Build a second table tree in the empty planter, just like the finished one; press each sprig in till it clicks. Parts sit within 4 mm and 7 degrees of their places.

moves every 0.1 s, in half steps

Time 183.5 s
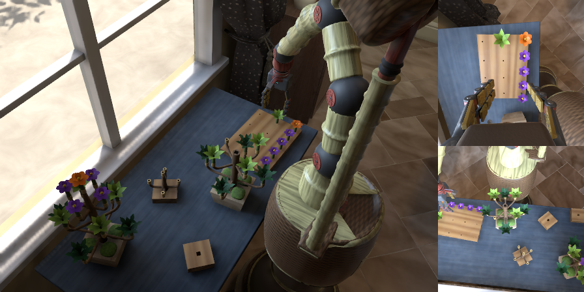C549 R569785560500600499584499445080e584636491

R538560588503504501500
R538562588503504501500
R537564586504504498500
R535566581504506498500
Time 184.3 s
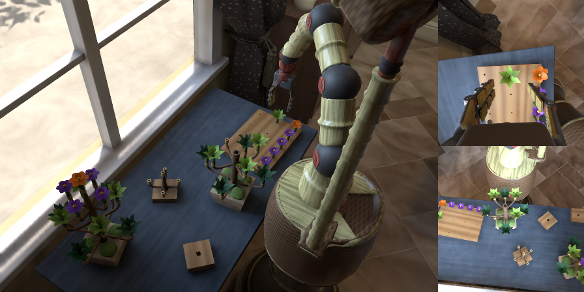C549 R581810591500600499581499441080e588660521

R508530516
hold
R502502499
hold
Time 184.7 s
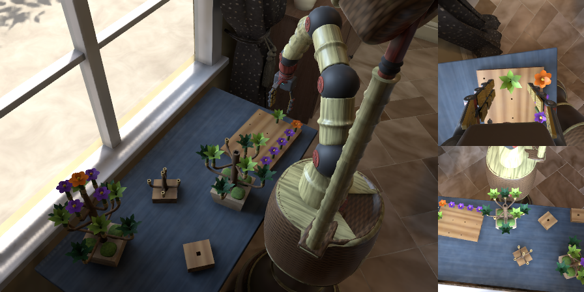C549 R582813593500600499580499441080e588664524

hold
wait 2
R498496496
R497496495
hold
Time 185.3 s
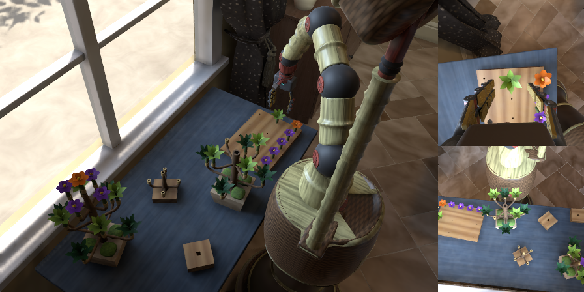C549 R582813593500600500580499441080e588664524

hold
hold
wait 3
R498510496
R496524497501498502500
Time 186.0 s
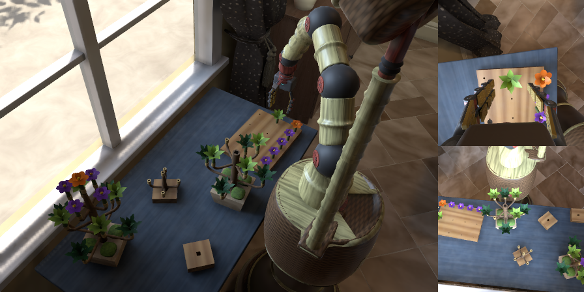C549 R581813592500600500580500441080e588664524

R496542497
R497546499
R498540496
R499524498
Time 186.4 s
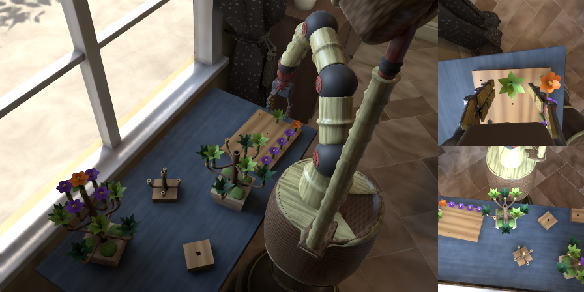C549 R581823593500600499581500441080e588671528

R501508497502500499500
hold
R501496497
R501498497500500500462
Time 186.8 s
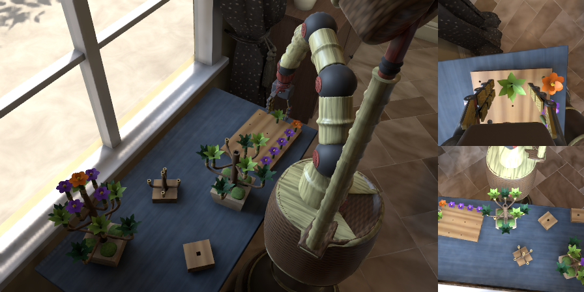C549 R581824592500600500581500441080e587672529

hold
hold
Re501510493
hold
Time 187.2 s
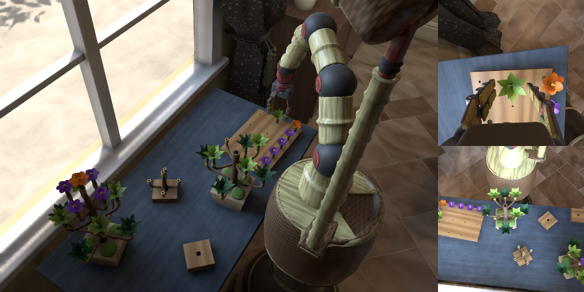C549 R581825593500600500581500441072e587672529

hold
hold
hold
hold
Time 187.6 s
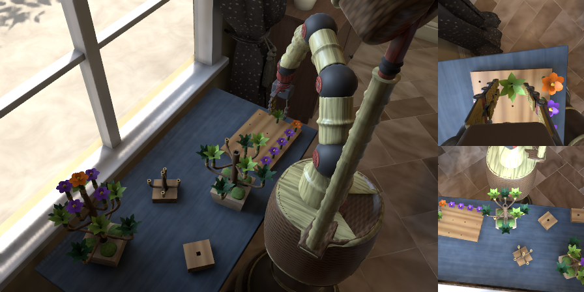C549 R581824593500600500581500441057e587672528

hold
hold
hold
hold
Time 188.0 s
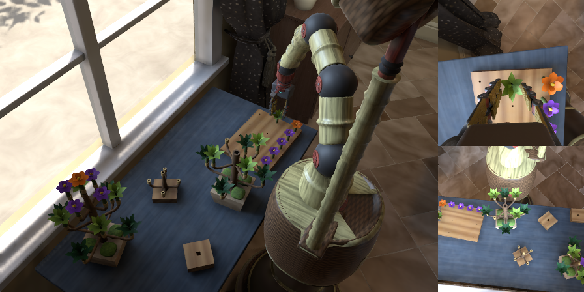C549 R581824593500600500581500441046e587672528

hold
hold
R501490497500500500496
R501478497
R499460498
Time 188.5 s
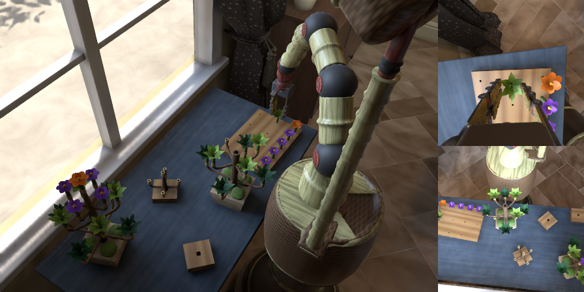C549 R581822593500600500581500441046e587671528

R497444495
R491422486
R482406473500498500500
R468402458500496500500
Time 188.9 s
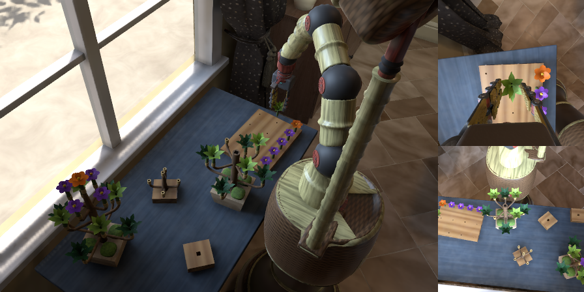C549 R578806589500600501582500442046e587661520

R459412442500494500500
R450424433498494501500
R447430428498494501500
R444434425498494501500
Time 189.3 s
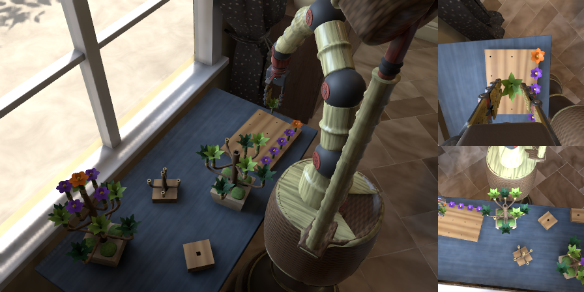C549 R568791576500600501584501446046e583647506

R443436423498494501500
R443438423498494501500
R442440421498494501500
R442442421498494501500
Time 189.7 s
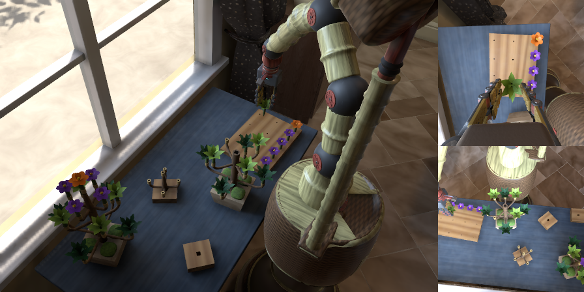C549 R556779560500600501586501449046e580637491

R442442421498494501500
R442444421498494501500
R441444420498494501500
R439444420498494501500
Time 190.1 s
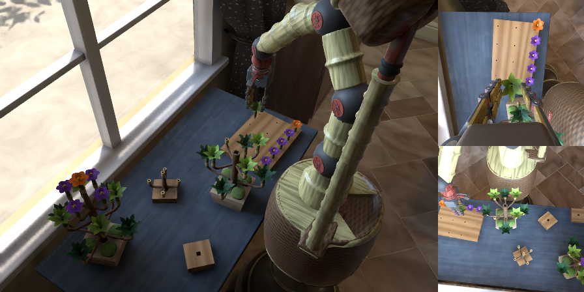C549 R544768544500600501588501453045e579629476

R439444420498494501500
R439446419496494502500
R439450419498494501500
R441454420498494501500
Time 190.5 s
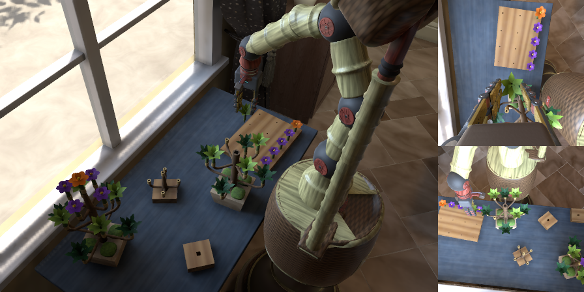C549 R531758528500600502590501457045e580624462

R444458425498494501500
R451468435
R461476446
R472486460498498501500
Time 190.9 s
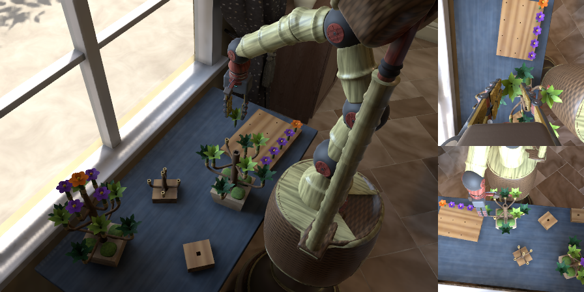C549 R522752515500600501591500459045e581622454

R481490474
R491496486
hold
hold
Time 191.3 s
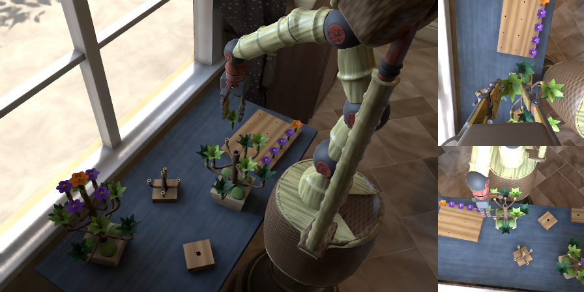C549 R520752513500600501591500460045e581622453

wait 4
R504498500
hold
hold
hold
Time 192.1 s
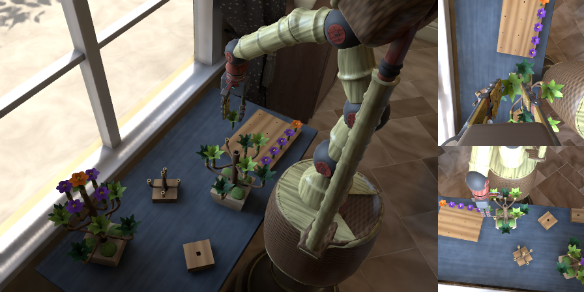C549 R520752513500600501591500460045e581622453

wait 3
R493500490
R483504479498500501500
R476510469
R473516467
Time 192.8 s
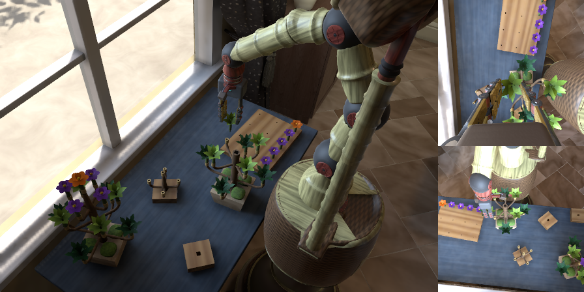C549 R517753510500600500591500460045e580622453

R482522476
R493522490
R502520499
R504516500
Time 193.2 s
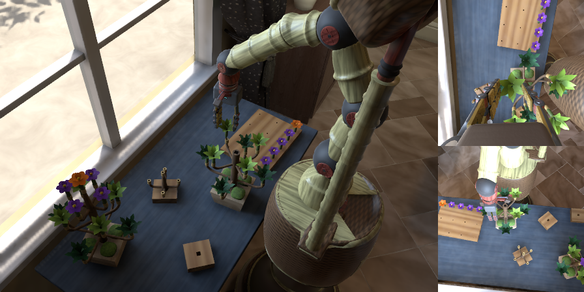C549 R514758506500600500591500460052e577623455

R504514500
R504512498
R502508499
hold
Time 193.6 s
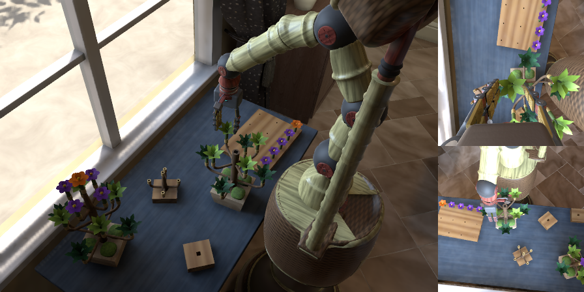C549 R514761506500600500591500460057e576624456

hold
R503496501
hold
hold
R499502507496500497500
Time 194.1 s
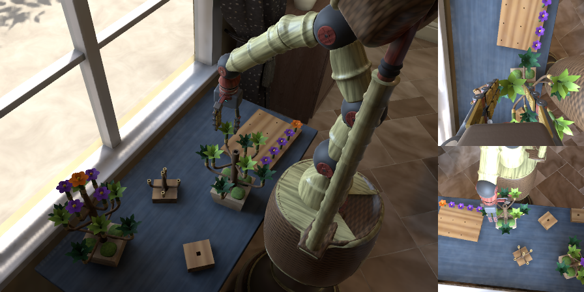C549 R514761506500600500591500460058e576624456

R496508515492500497500
R493516523487500495500
R492518526484500494500
R498518514489500496500
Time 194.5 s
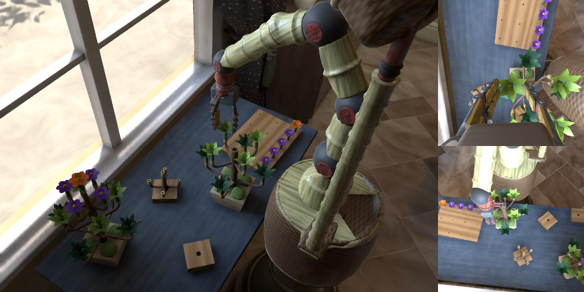C549 R513764510504600491591493460059e569627463

R504518503
R508520494
R507522492
R507526492501500502500
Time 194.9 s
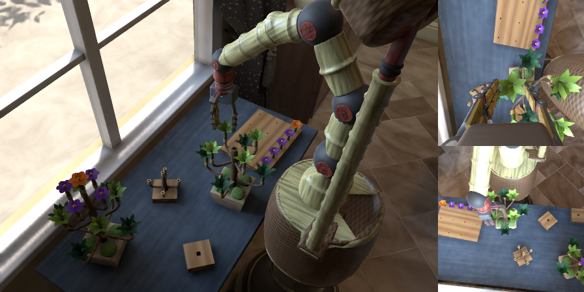C549 R513765511504599489591492460059e568628465

R508528489
R508528489
hold
hold
R506516490
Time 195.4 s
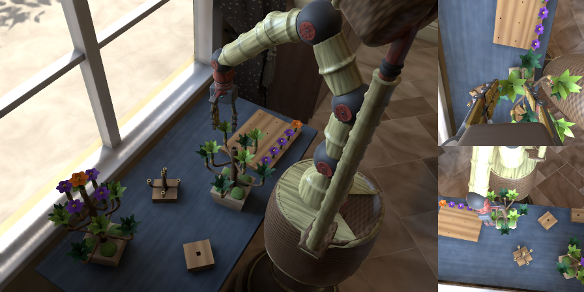C549 R512765512505599489591491460059e567628466

R505506491504500503500
R507496481510500506500
R511486472515500508500
R512484470516500510500
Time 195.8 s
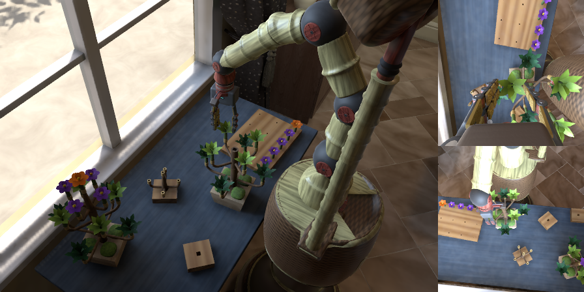C549 R513764509503600494591495460059e571626461

R510486475512500507517
R506492486
hold
hold
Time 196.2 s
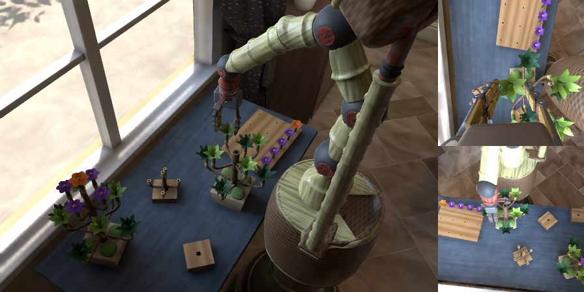C549 R514762506501600500592499460060e575624456

hold
R504496500501500502500
hold
hold
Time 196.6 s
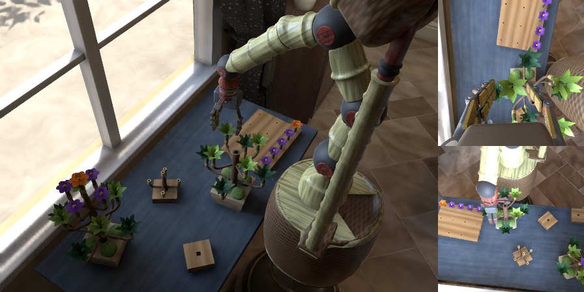C549 R514762506500600500592500460076e576624456

R502498499
hold
hold
hold
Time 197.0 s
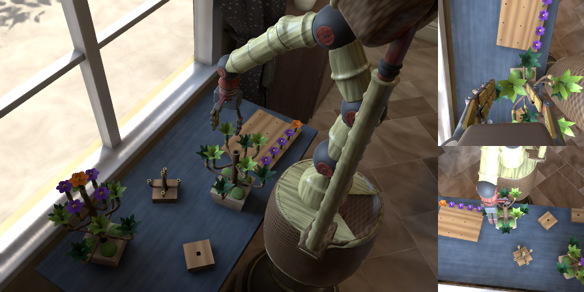C549 R514762506500600500591500460076e575624456

R504488500
R504474500
R503456501
R496442500500502500468
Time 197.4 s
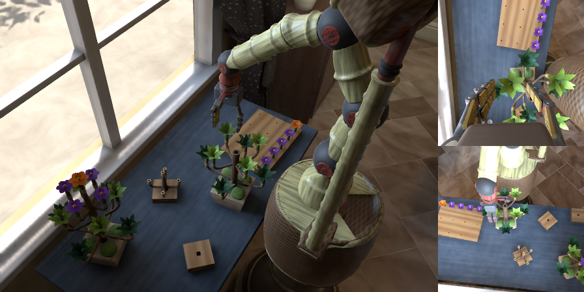C549 R514757506500600500591500460076e578623454

R472430493500504500500
R444430485500506500500
R416458478500510500500
R401498474499512498500
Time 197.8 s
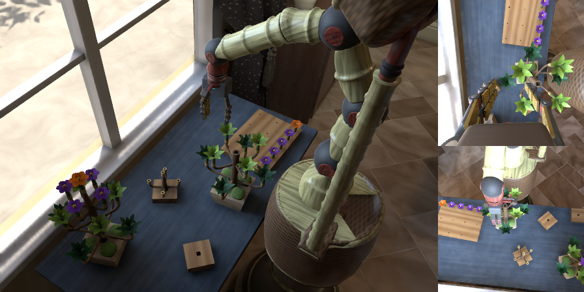C549 R502746503500600500589500455065e577622452

R399536475497514499500
R404556475498514501500
R413568476499514503500
R420574477502514504500
